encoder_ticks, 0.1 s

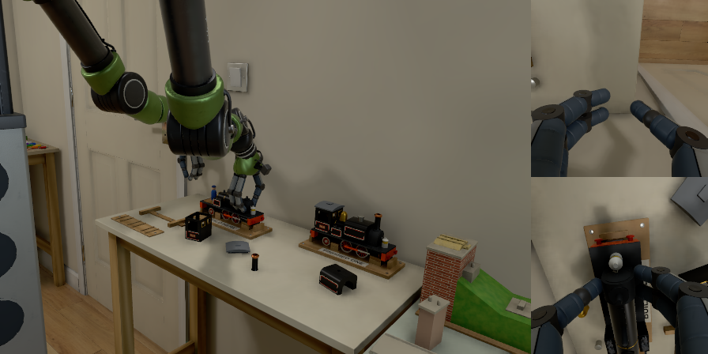R joints -36 23 67 -27 -59 -134, 573 84 76, -1 0 -100, -100 3 1, 33, tips 0 -26 145, 12 23 147, -12 24 147. L joints 12 32 54 -40 -77 -99, 642 411 85, -1 0 -100, 6 100 0, 22, tips 0 21 146, 12 -19 146, -12 -19 146. Torso joints 712. Base. Camera -269 -682 452, 74 62 -25, 65 -76 4
1639,2307,2806,1742,1371,518,33,0,-26,145,12,23,147,-12,24,147,2184,2411,2657,1596,1177,919,22,0,21,146,12,-19,146,-12,-19,146,712,0,0,2048

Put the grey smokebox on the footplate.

1644,2294,2847,1752,1349,499,33,0,-27,145,12,24,147,-12,25,147,2184,2411,2658,1596,1177,919,22,0,20,145,12,-19,146,-12,-19,146,712,0,0,2048
